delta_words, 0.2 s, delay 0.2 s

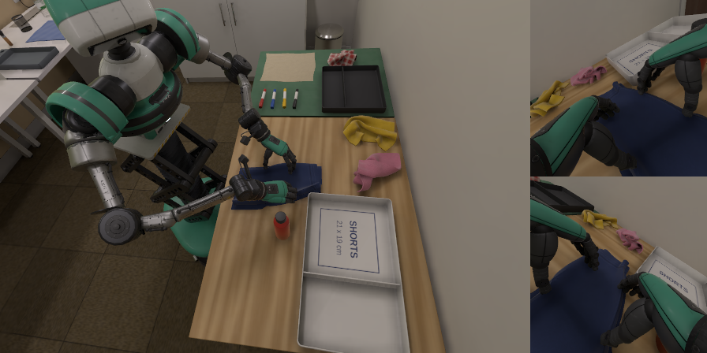R -40 832 495, -1 96 26, 99 -3 14, 85, tips 15 -3 124, 21 97 126, 4 97 125, -13 97 122, -28 96 107. L -35 829 607, -5 96 -26, -96 3 28, 85, tips 15 3 125, 21 -97 126, 4 -97 126, -13 -97 122, -28 -98 106. Base. Camera 876, -8 82 57, 99 10 0

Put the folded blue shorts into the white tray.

R left 1 down 9 away 3 close 1t500500500i500500500m500501500r500500500l500502499 L down 10 away 2 close 1t500499500i500501500m501500500r500501500l500500500 B500500500
